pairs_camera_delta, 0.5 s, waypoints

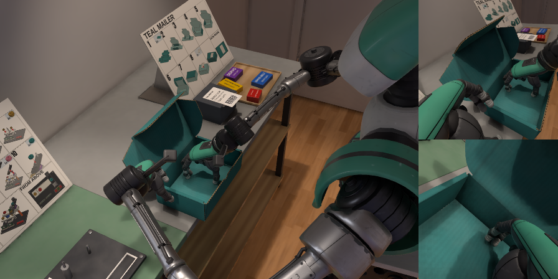R -21 110 1230, 2 76 65, -93 -23 30, 67, tips 15 6 124, 24 88 125, 6 88 125, -10 40 66, -21 39 60. L -105 120 1028, 44 54 72, 38 62 -69, 45, tips 15 -17 124, 24 -77 125, 6 -77 125, -10 -40 66, -22 -39 59. Base. Camera 1635, -1 -77 -64

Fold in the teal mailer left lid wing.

R: position x=+0 y=+14 z=+12 rotation rx=-0.1 ry=-0.1 rz=+0.2 grip=+1 thumb thumb_x=+0 thumb_y=+0 thumb_z=+0 index index_x=+0 index_y=+0 index_z=+0 middle middle_x=+0 middle_y=+0 middle_z=+0 little little_x=+0 little_y=+0 little_z=+0 | L: position x=-40 y=+4 z=-13 rotation rx=+6.3 ry=-3.3 rz=-20.2 grip=+1 thumb thumb_x=+0 thumb_y=+0 thumb_z=+0 index index_x=+1 index_y=+0 index_z=-1 middle middle_x=+0 middle_y=-1 middle_z=+0 ring ring_x=+0 ring_y=+0 ring_z=+0 little little_x=+0 little_y=+0 little_z=+0 | base forward=+0 left=+0 turn_left=+0.0
